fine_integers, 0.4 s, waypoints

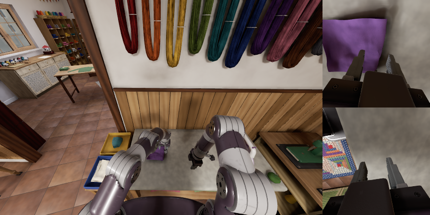R 376 -206 1015, 3 7 -100, 100 0 3, 45. L 545 -10 930, 11 6 -99, -8 -99 -7, 50. Base. Camera 42 10 1781, 78 0 -63, 0 -100 1
37551,-20585,101488,-21981,-22044,-1111,4486,54460,-1016,93001,-30709,1350,-1723,5045,0,0,0

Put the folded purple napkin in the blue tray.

37552,-20558,101492,-22007,-22023,-1107,4486,54581,-1174,87218,-30788,1434,-1783,5045,-3,2,2
